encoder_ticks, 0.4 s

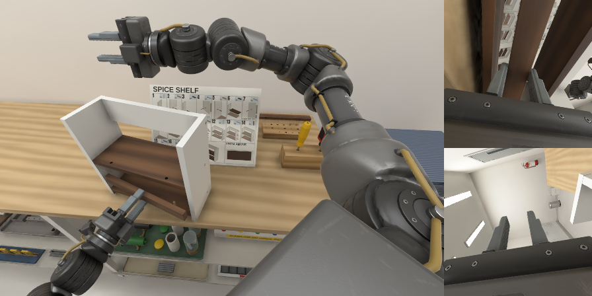R joints 99 48 -78 112 -21 -19 14, 646 -121 447, 73 68 -2, -1 -1 -100, 32. L joints 59 28 -108 105 35 -6 -36, 510 -57 78, 44 -90 7, -4 6 100, 35. Torso joints 717. Base. Head -38 42. Camera 116 -52 560, 58 -46 -67, -62 -79 0
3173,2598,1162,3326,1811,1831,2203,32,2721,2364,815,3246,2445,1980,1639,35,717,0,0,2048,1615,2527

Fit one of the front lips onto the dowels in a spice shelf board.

3173,2598,1162,3326,1811,1831,2203,32,2723,2366,816,3240,2442,1986,1645,0,717,0,0,2048,1616,2527
